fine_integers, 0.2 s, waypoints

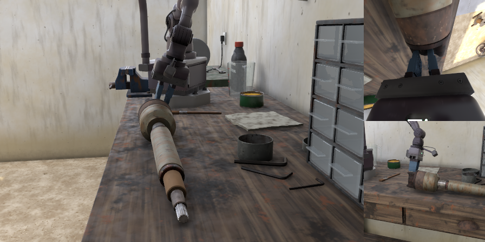R 137 -404 980, -31 -10 -95, -77 -55 31, 17. Camera 626 -1290 1169, -42 87 -25, 90 43 -2
13728,-40373,97971,25546,-13446,-3389,1713

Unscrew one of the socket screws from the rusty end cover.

13575,-40711,98042,27732,-14603,-1547,1713
